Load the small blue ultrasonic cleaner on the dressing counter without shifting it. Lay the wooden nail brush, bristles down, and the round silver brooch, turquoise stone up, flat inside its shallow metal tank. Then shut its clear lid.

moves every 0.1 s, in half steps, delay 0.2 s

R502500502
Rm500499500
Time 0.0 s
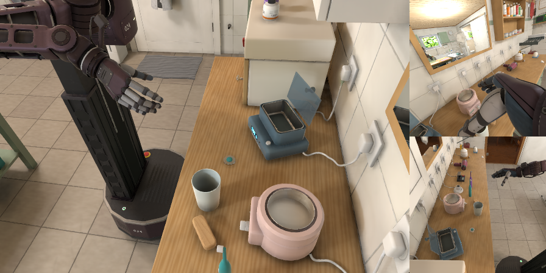C545 R464593378577560524531498405081t513490603i518589604m503590605r489590602l476588586e357561394

Ri498500500m500484499r500491501l500498501
Ri496500500m500463488r500464495l502480506
Ri496500500m501453468r502447473l505455497
Ri497500500m502465463r502457456l506449473
Rl503468461
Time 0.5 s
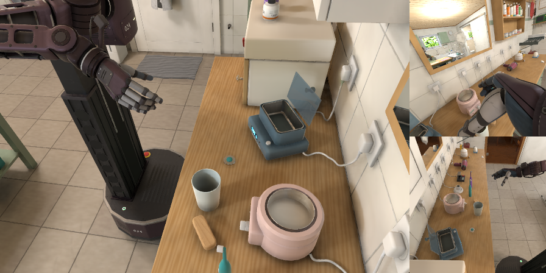C545 R464593378577560524531498405073t513490603i515589604m503561599r489565601l477575591e357562394

Rm501496489l502490471
Rm500499495l500500486
Rt500501500i500499500m500500496r500501496
R510506501510502501500t500508501i500491500r500501496
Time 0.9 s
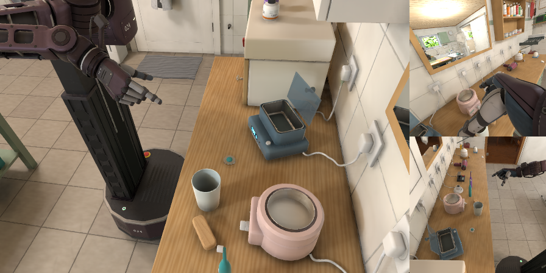C545 R464593378577560524531498405061t513489603i513589604m505536566r491533560l482532554e357562394

R524518500524504502500t500512496i500486493
R538530498540506500500t500513491i500492495
R546538498550506499500t500505494i500496494
R548540500554508501500t500503494i500498496
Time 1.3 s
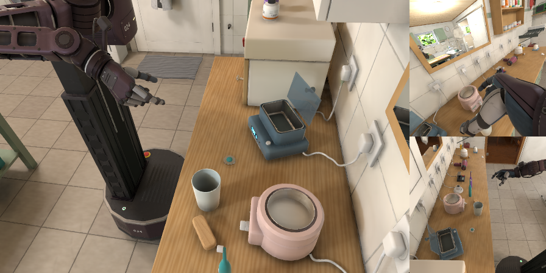C545 R467595378577557529530509405044t513500603i513576601m505536563r491534556l482532551e359561391

R549540504555510503500t500509500i500490498m500500499r500500499l501501499
R549540508556512503500t500502499i500499500r501500500
R549542510556512501500t500499499i500502499
R547542512554512501500
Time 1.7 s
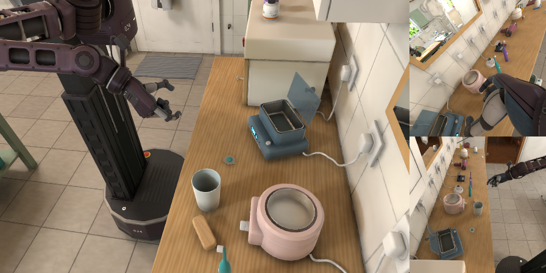C545 R477603378579543545524546414033t513508597i513570597m505536562r491534555l482533550e369563383

R546542516555512503500r499500500
R546540518555514503500r499500500
R546538520553514503500
R546536522553516503500
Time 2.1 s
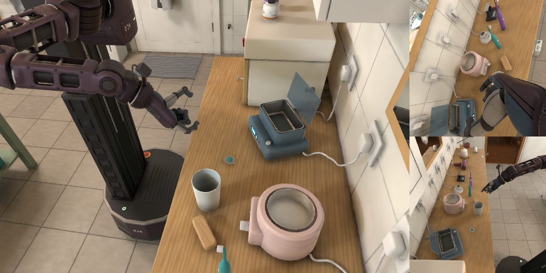C545 R487612380583524551516577438037t513505595i513574596m505536562r492534555l483533550e381567377

R544536522555518505500
R544536524555518505500
R544534524553518505500
R542534524551520505500
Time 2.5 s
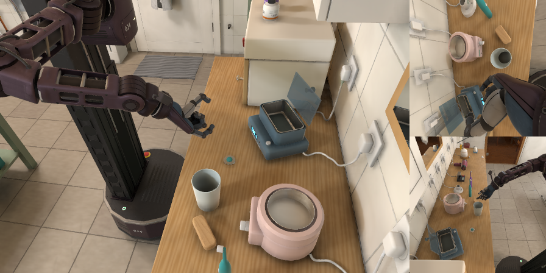C545 R497619384588506547508596471038t513505595i513574596m505536562r491534555l482533550e391572372

R542532524551522505500
R540530522551524507500
R538530523551524507500
R536528523549524508500
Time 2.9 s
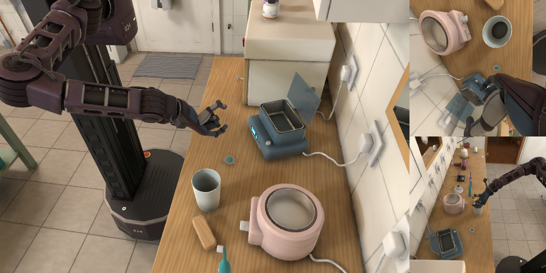C545 R505625388593496535503600503038t513505595i513574596m505536562r491534555l482533550e401578370

R534528523549526510500
R530526521551526509500
R528526521551526509500
R524526522549526510500
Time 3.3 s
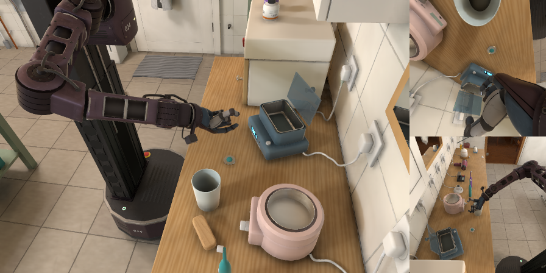C545 R513632392599492513502590543038t513505595i513574596m505536562r491534555l482533550e410583370

R522524522549526510500
R518522522549526510500
R516520523549526510500
R512518523551526509500
